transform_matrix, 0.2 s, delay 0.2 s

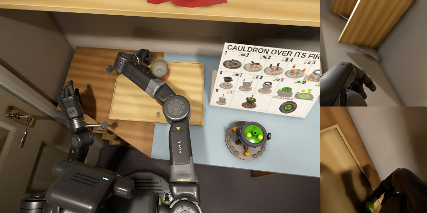R 705 -74 24, 0 -47 -88, 100 0 0, 7, tips 15 30 124, 16 59 125, 7 44 70, -10 40 62, -21 39 56. L 522 215 153, 94 26 -24, -23 -9 -97, 22, tips 15 -21 124, 15 -72 125, 7 -43 74, -10 -40 66, -22 -39 60. Base. Camera 120 -179 927, 37 4 -93, 1 -100 -4
right matrix: -0.004 1.000 0.001 0.705 0.882 0.003 -0.471 -0.074 -0.471 -0.001 -0.882 0.024; gripper: 0.007; thumb: 0.015 0.030 0.124; index: 0.016 0.059 0.125; middle: 0.007 0.044 0.070; ring: -0.010 0.040 0.062; little: -0.021 0.039 0.056
left matrix: 0.270 -0.228 0.935 0.522 -0.962 -0.093 0.255 0.215 0.029 -0.969 -0.244 0.153; gripper: 0.022; thumb: 0.015 -0.021 0.124; index: 0.015 -0.072 0.125; middle: 0.007 -0.043 0.074; ring: -0.010 -0.040 0.066; little: -0.022 -0.039 0.060
base: 0.000 0.000 0.000

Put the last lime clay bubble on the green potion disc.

right matrix: -0.003 1.000 0.001 0.705 0.882 0.003 -0.470 -0.074 -0.470 -0.001 -0.882 0.032; gripper: 0.000; thumb: 0.016 0.041 0.121; index: 0.017 0.050 0.122; middle: 0.007 0.044 0.066; ring: -0.010 0.041 0.057; little: -0.021 0.040 0.053
left matrix: 0.270 -0.228 0.935 0.522 -0.962 -0.092 0.256 0.214 0.028 -0.969 -0.245 0.153; thumb: 0.015 -0.022 0.124; ring: -0.010 -0.040 0.065; little: -0.021 -0.039 0.059
